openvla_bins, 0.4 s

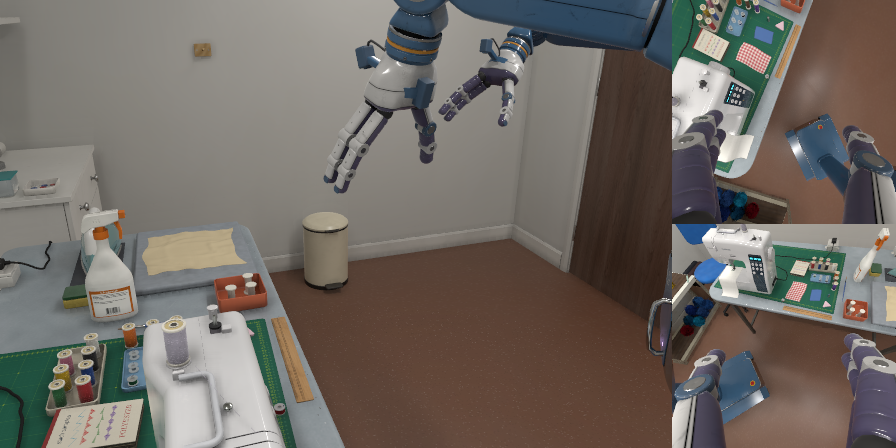R 280 -221 1109, -54 83 -12, -58 -26 78, 126, tips 0 -75 146, 12 74 147, -12 74 147. L 62 -77 705, -14 77 62, 82 -26 51, 126, tips 0 75 145, 12 -74 147, -12 -74 147. Camera 1433, -1 -93 -37

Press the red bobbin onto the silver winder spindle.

128 129 128 128 128 128 255 128 128 128 128 128 128 128 128 128 124 136 136 128 126 129 219 128 118 128 128 138 128 128 138 128
